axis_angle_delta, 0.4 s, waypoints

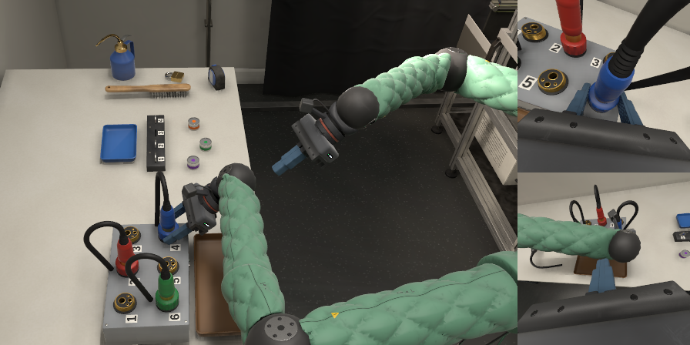R 628 430 311, 29 71 -64, 93 -38 0, 0. L 781 620 101, 36 67 -64, 88 -47 0, 48. Camera 46 1106 1183, 49 -51 -71, -67 -74 8

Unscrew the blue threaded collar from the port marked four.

right position: 0.1 0.0 0.0; rotation: -0.24 -0.79 -0.56 0.1
left position: 0.3 -0.2 -0.1; rotation: 0.00 0.00 1.00 32.5; gripper: 3.9
